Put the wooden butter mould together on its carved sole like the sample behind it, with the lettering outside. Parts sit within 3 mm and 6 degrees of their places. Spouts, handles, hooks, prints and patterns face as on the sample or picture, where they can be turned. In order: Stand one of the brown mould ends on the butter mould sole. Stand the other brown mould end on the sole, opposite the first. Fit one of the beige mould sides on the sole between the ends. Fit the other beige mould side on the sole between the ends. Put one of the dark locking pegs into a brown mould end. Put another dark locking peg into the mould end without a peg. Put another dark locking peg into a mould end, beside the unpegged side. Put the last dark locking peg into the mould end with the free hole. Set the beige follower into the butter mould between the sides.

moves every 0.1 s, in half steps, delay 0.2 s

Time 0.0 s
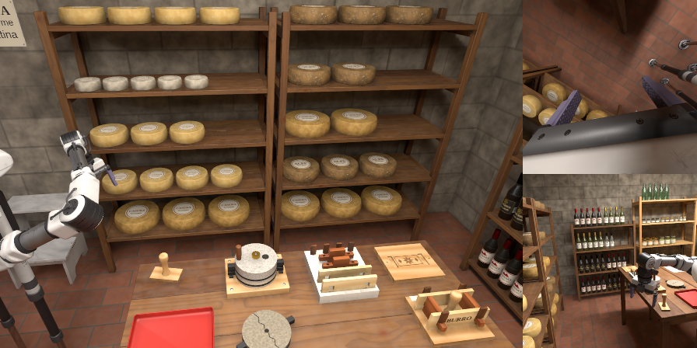C530 R346684525523597502439516422110e372650447

hold
R500494500
R500480500e500482500
R500464500e500464500
R500450500e500450500
R500446500e498450500
R500448500e498454500
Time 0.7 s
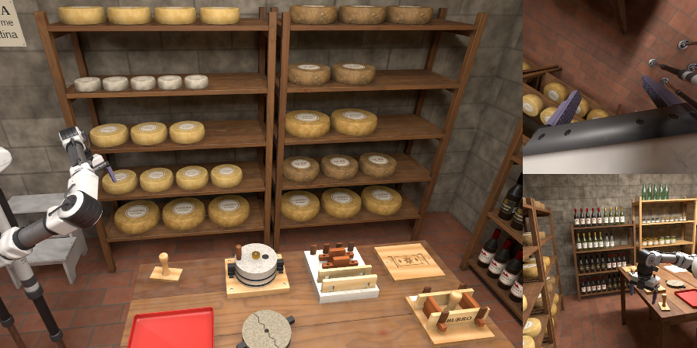C530 R346678525523597502439516422110e372644447

R500458500e500460500
R500470500e502462500
R500484500e504476499
Re502490498
hold
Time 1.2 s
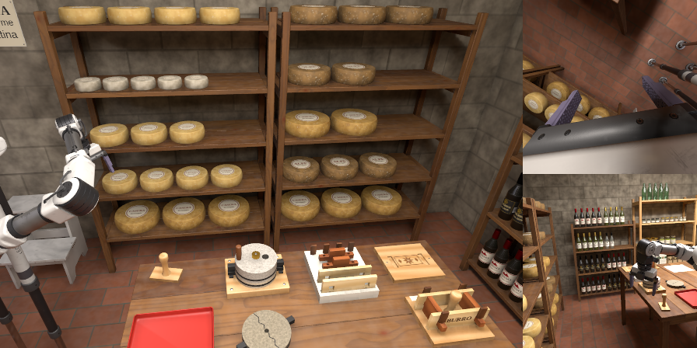C530 R346668525523597502439516422110e372634447

hold
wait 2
R500500500
B501503500
B503506500
B505510500
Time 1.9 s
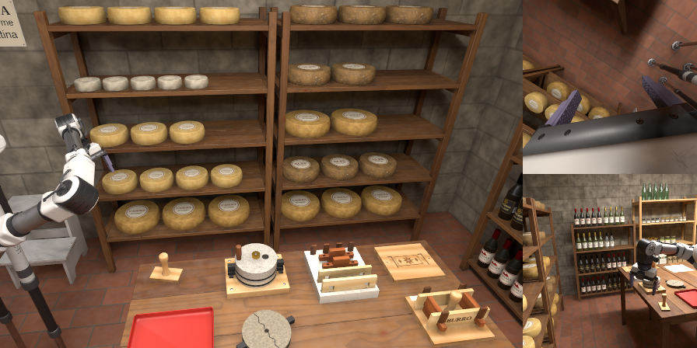C530 R346668525523597502439516422110e372634447

B507513501
B509517501
B510520501
B511523500
B513526501
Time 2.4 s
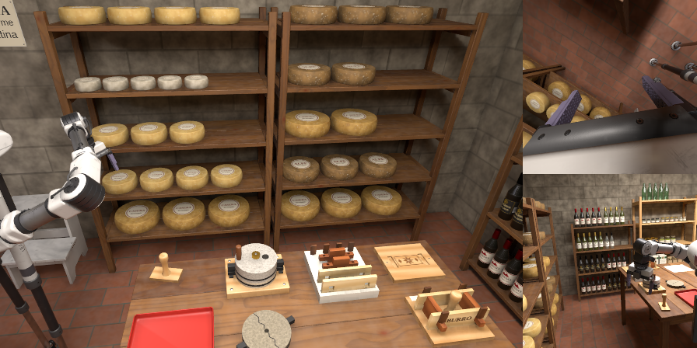C530 R350668531523597502439516422110e378634453

B515529501
B516532501
B517535501
B518537501
B520539501
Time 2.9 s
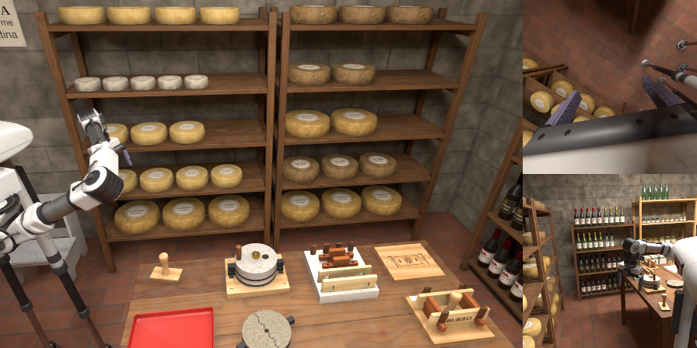C530 R361668542523597502439516422110e389634466

B521541501
B521543502
B522544502
B523546502
B524547501
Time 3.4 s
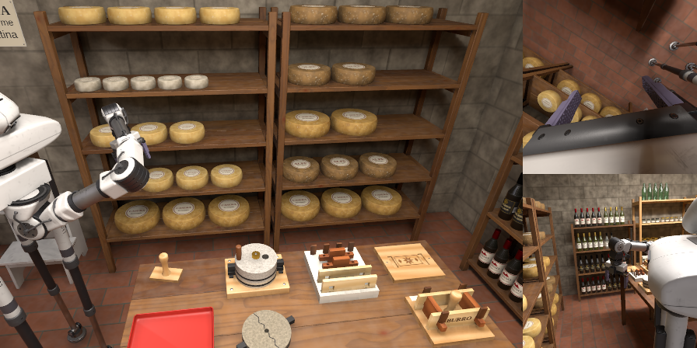C530 R375668558523597502440516422110e401634480

B524548501
B524548502
B524549502
B524549502
B524549501
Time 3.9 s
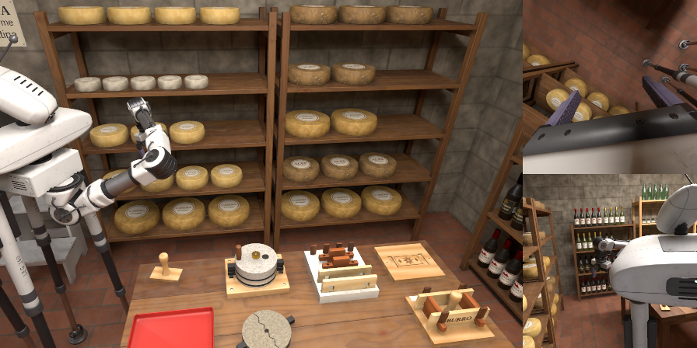C530 R392668578523597503440516422110e419634500

B524549502
B524548502
B524547502
B523546501
B523545501
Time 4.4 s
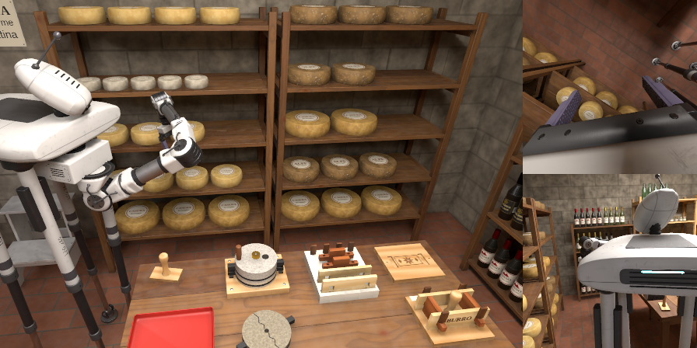C530 R410668599523597503441516421110e438634521

B522543501
B521541502
B519540501
B518538501
B518535501
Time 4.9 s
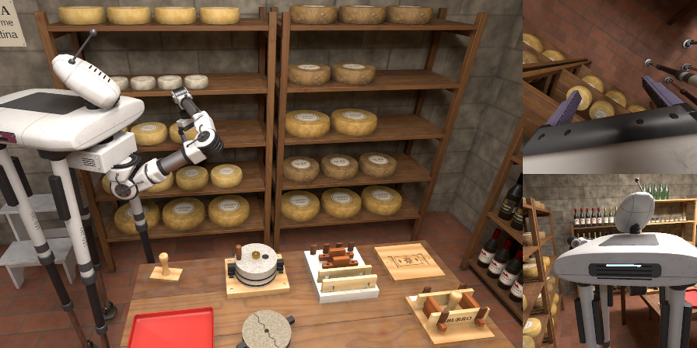C530 R426668618523597503441516421110e455634540

B517532502
B515529501
B513527501
B512524501
B510521501
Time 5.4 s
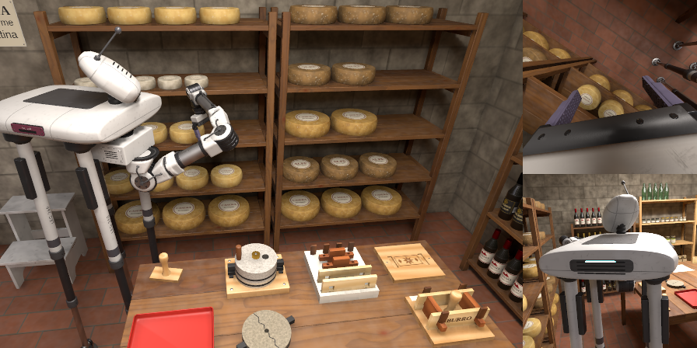C530 R440668634523597503441516421110e469634558

B509517500
B507514500
B506511500
B503508500
B502504500
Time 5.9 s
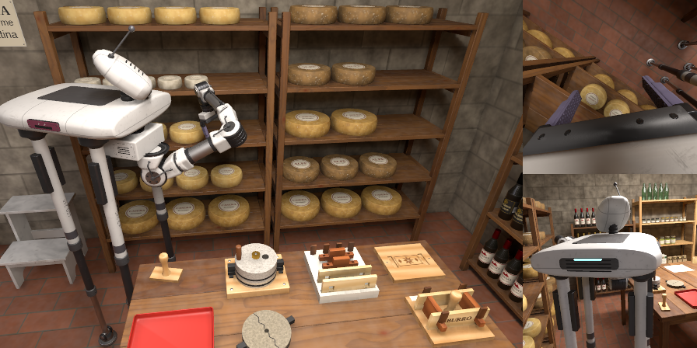C530 R447668642523597503442516421110e476634565

B503502501
B509505501
B517510501
B527516501
B536522502
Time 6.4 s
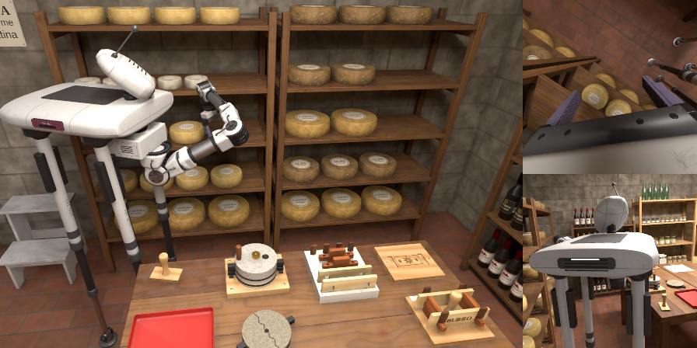C530 R448668644523597503442516420110e478634566

B544527503
B550530504
B555533504
B559535504
B561537504
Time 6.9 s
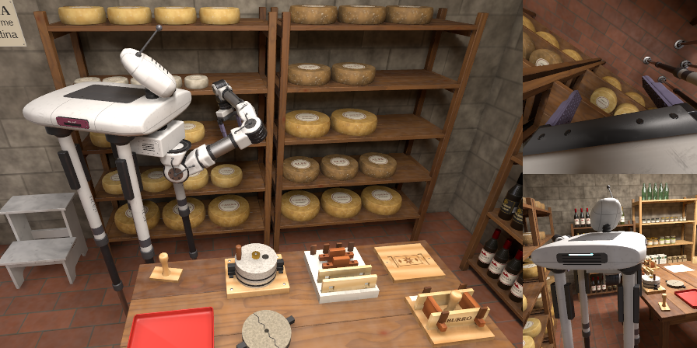C530 R472668652523597503442516420110e504634576

B563538504
B563538504
B562537504
B559535504
B554533504
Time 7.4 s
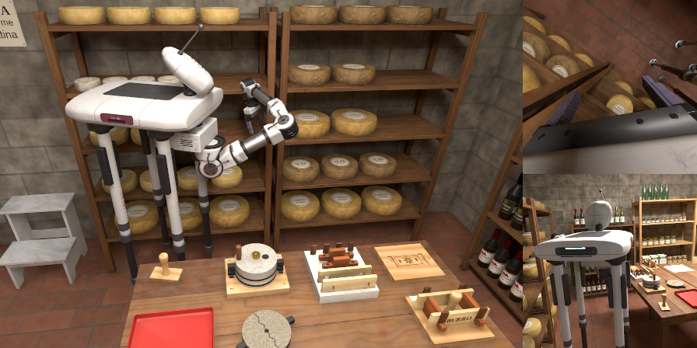C530 R505668664523597503444516419110e539634589

B549530503
B542526503
B535521502
B527516502
B518510501
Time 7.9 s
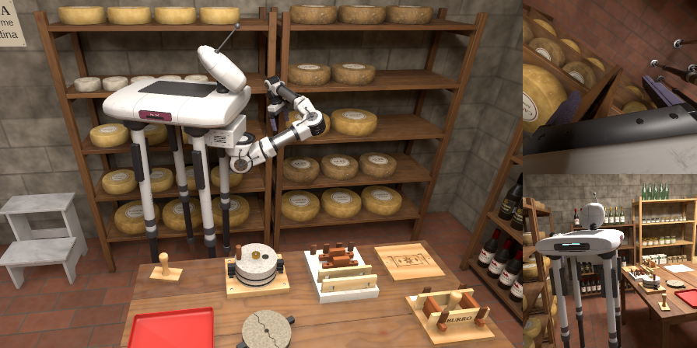C530 R531668674523597504444516418110e562634597

B509505501
hold
hold
hold
hold
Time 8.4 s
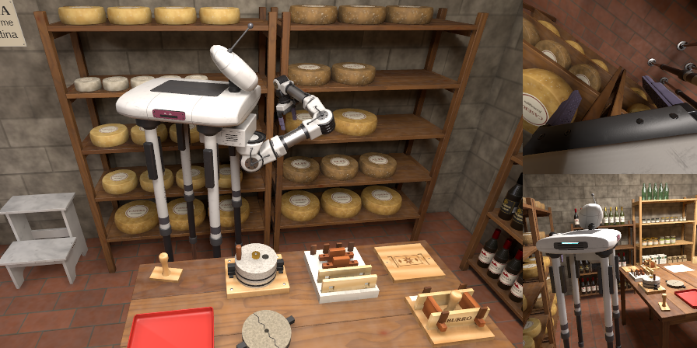C530 R540668677523597504445516418110e571634601

hold
hold
hold
E487499
E462497
E427495
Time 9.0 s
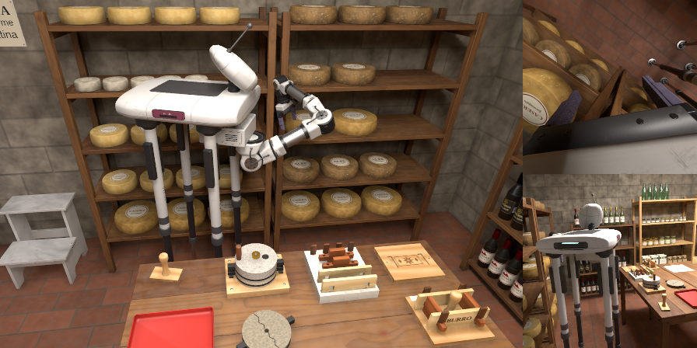C530 R539668677523597504445516418110e571634601

E392492
E366490
E353489
E356489
E373491
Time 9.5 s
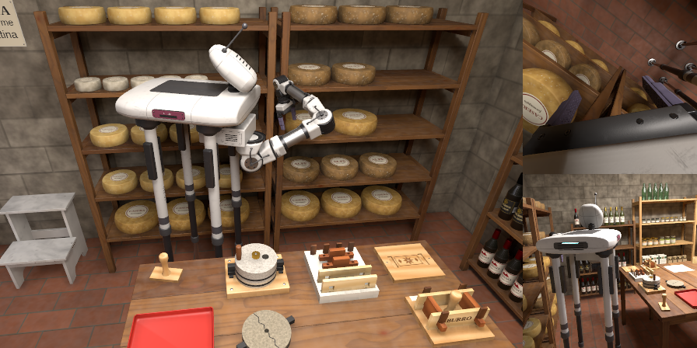C530 R539668677523597504445516418110e571634601

E404493
E441496
hold
hold
hold
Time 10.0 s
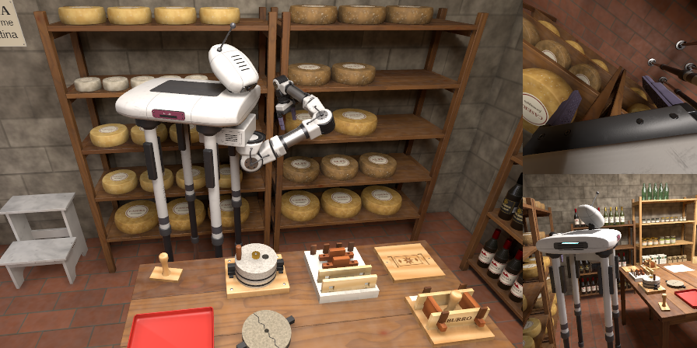C530 R539668677523597504445516418110e571634601

hold
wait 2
R502484493508498503500
R502468485519496507500
R506450476529494509500
R506440473535492512500
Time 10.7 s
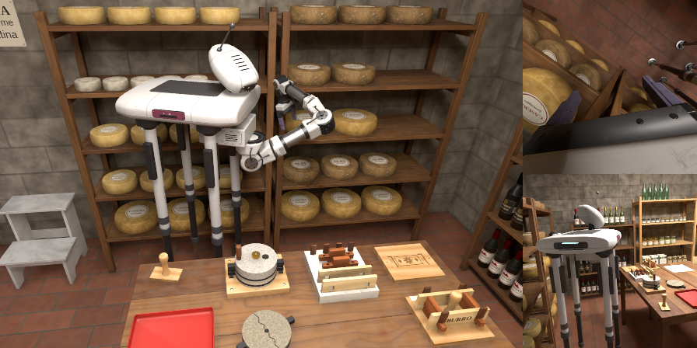C530 R539667677522597505445517418110e571634600

R507434475537490512500
R510434475539492514500
R512434474539492514500
R513434473537492515500
R515436471536492514500e509548450
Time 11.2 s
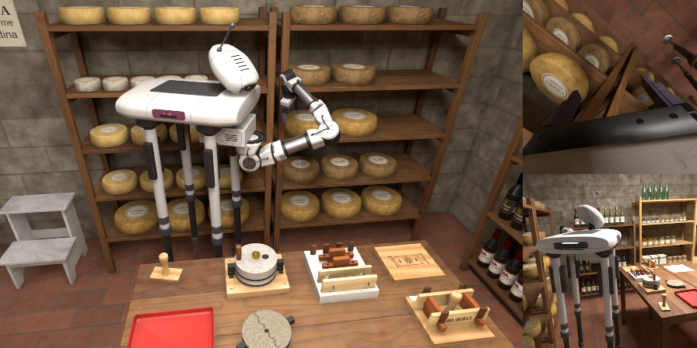C530 R541653671512593535448536423110e576643584

R515436468539492514500e506550452
R515436466539492514500
R517436464539492514500
R520438462539494514500
R519440457539494514500
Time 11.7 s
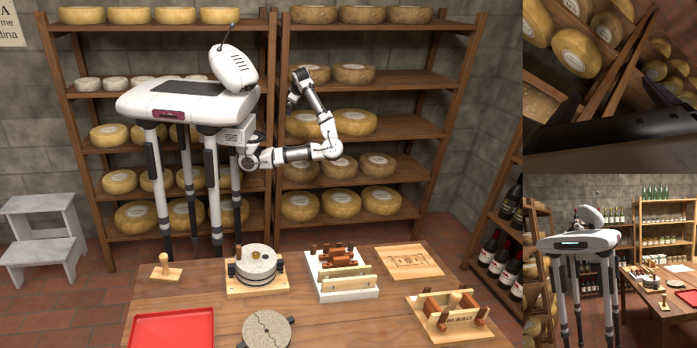C530 R545636663498576564447554434110e578656571

R517442453539494514500
R516444451537492512500
R518446450537492512500
R518448447539492514500
R515450444539492514500
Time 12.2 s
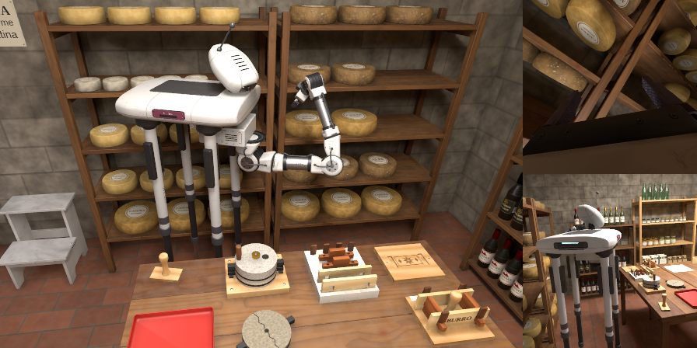C530 R549621652486550585443567452110e579671565

R514452443539492514500
R511456440537492512500e491556492
R511458440537492512500
R510460435539492511500
R509462434540490513500
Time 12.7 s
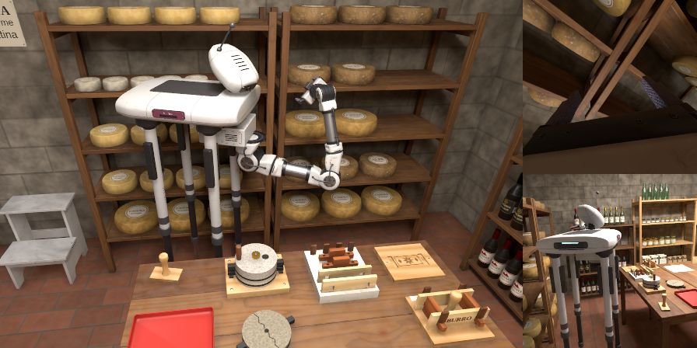C530 R553608636475514596437573473110e577689563

R506464434540490513500
R505466432537490512500
R502468429537490512500
R504470428539490511500
R502472426540490513500
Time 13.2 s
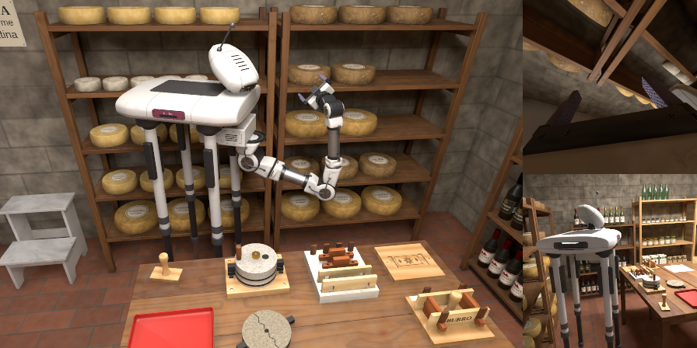C530 R555600621469482593432573491110e574700565

R501474425539492511500
R498476422539490511500e485542516
R498478422539490511500e485540516
R500480421539490511500
R498484419539490511500
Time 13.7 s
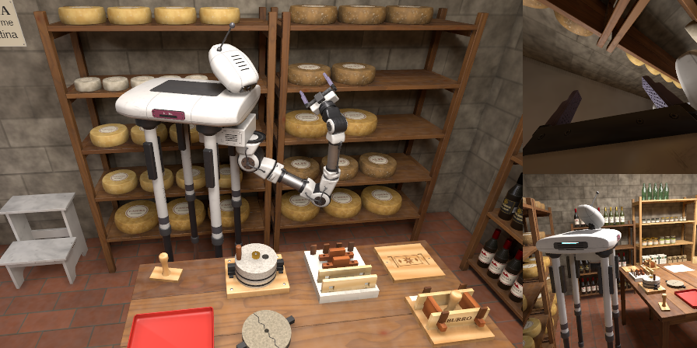C530 R555593602465449579425565509110e571712570

R497486418540490510500
R497488418540488510500
R499492416539488511500
R497496415539488511500
R496498413540490510500e484526524
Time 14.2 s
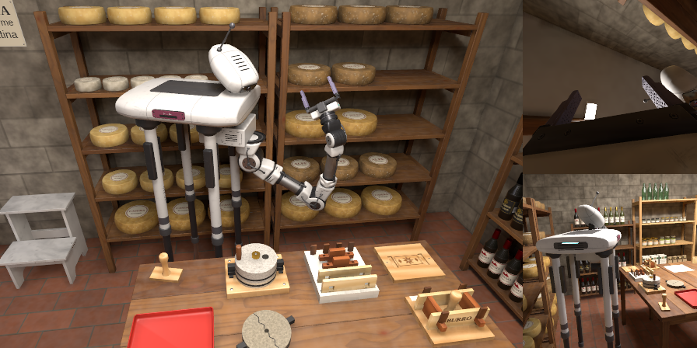C530 R554589579465421551417551523110e567722577

R499500413540490510500
R499504413539488508500
R500508415539488508500
R499512416540488510500
R499514416540488510500
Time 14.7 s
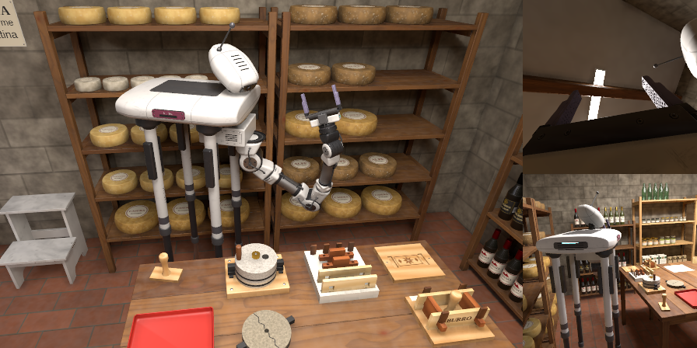C530 R553589560469407522412536529110e564726582

R499518416539488508500
R500522418539488508500
R501526419541488507500
R501528425538488507500
R500518452524492503500
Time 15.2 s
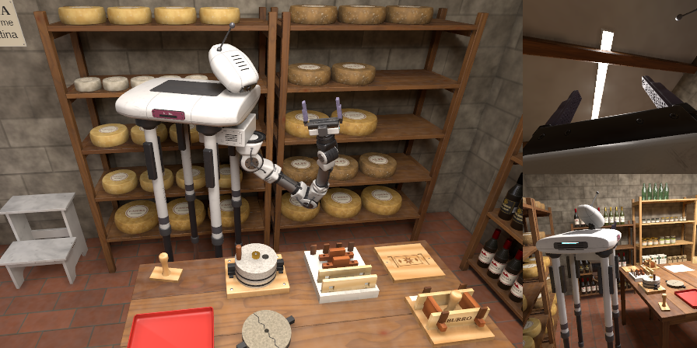C530 R553593539476404487406519529110e563728590

R500508482511498501500
hold
R498500501
hold
hold
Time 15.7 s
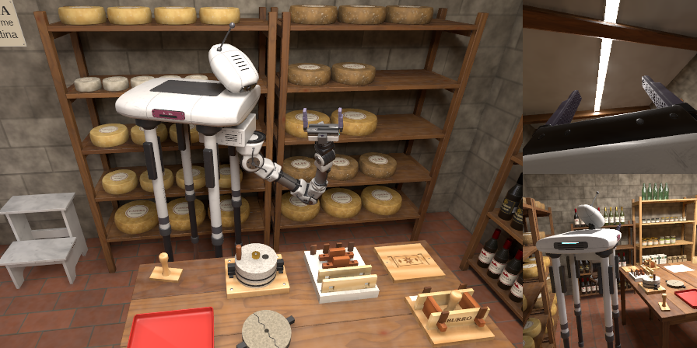C530 R553597529480407468405511527110e563727596

hold
R500498500
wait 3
R499500498
R496500490503500500500
R493502471508502501500
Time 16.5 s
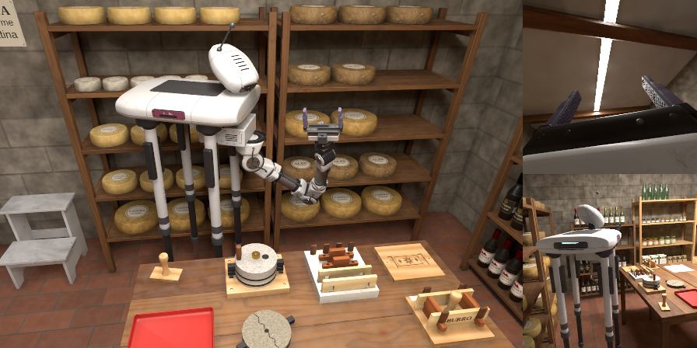C530 R553597529479407468405512528110e563727596

R489504448518504500500
R487510427527504500500
R484518408534504499500
R481532390543504497500
R480548374551502498500
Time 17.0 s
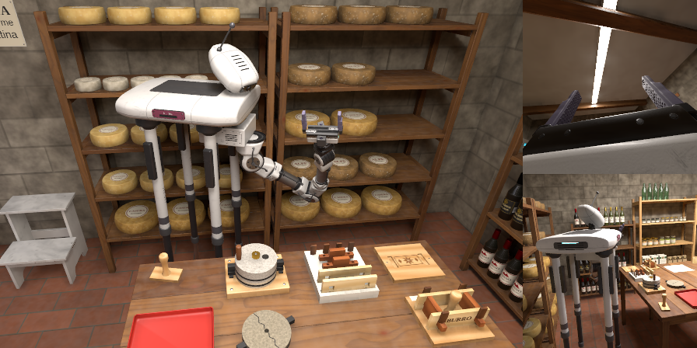C530 R551597519479412459405509530110e566723596

R479568367558500497500
R481594363564498494500e535406528
R489620366570494492500
R499646377576492490500
R511664394579488490500e519388528
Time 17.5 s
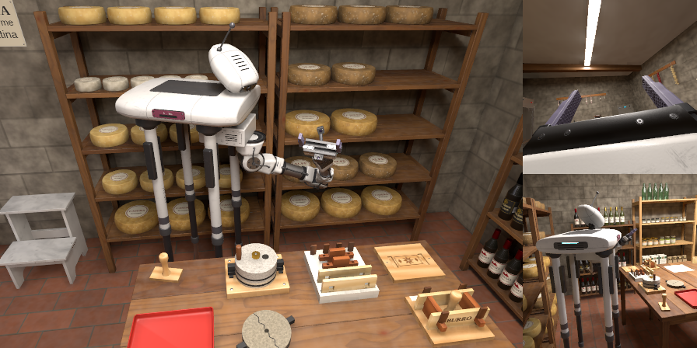C530 R545615485476443422405496532110e576700603

R527680421580484488500e511390525
R540688449580482488500e505396524
R555688478577480488500e498388523
R562678504573480489500e494396521
R567662529569480488500e489402515
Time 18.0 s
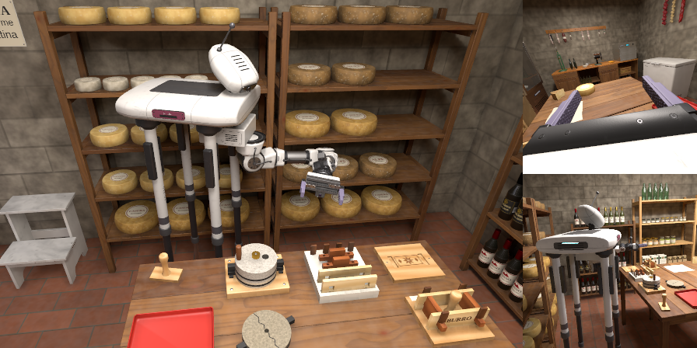C530 R549653465483499402402489517110e579679608

R569642546563480490500e485408510
R567620556556482491500e484420509
R560596559547482493500e484434506
R549572553539486496500e487448503
R535550544529488496500e490460501
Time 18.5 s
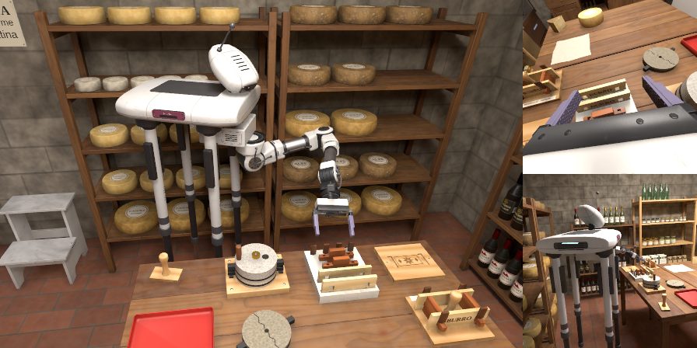C530 R568694474503557418400496494110e575653612

R523532530517494498500e492472499
R510516515509496498500e496486501
hold
hold
R500498500
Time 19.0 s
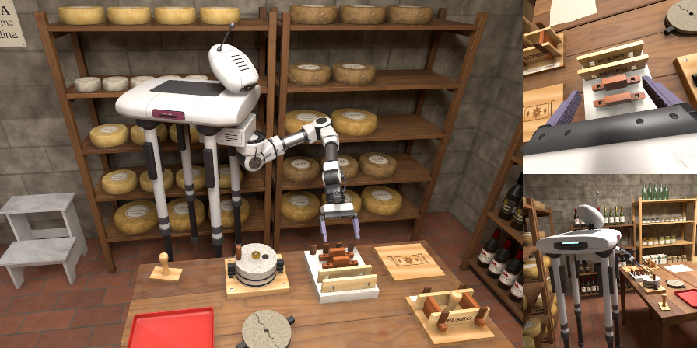C530 R575704482510571430401500486110e574647612

hold
R500504500500500500464
R492520497501502502500
R486540496
R489560496501502502500
R494570500
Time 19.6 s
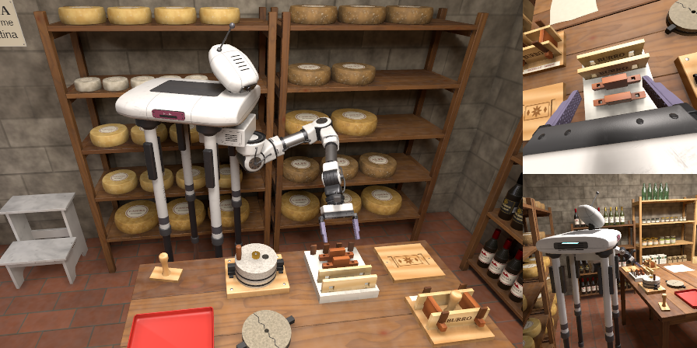C530 R574706481509571430401500487102e574649612

R500560500
R501542502
R501520502
R500508500
hold
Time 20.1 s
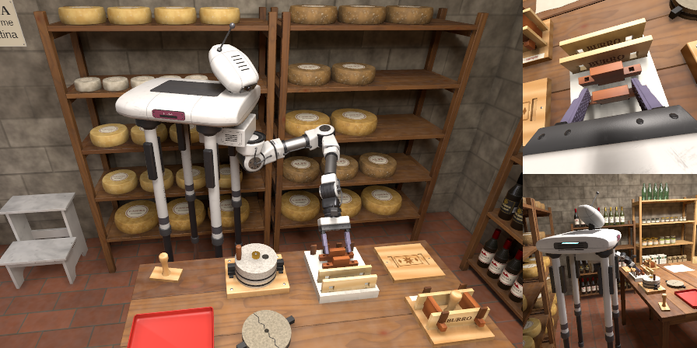C530 R573720481508571430401499487074e577657610

R500500500500500500460
R500500500500500500460
R500500500500500500460
R500500500500500500460
R500500500500500500490
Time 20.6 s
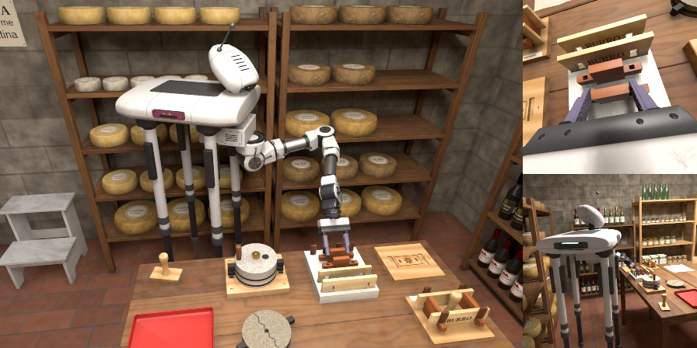C530 R572720481508571430401499487060e577657610

R500500500500500500490
R500500500500500500490
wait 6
R500476500
R500450500
R504418502500498500500e484442506
R511402501500494500500e481436509
R540414503500482500500e485456508
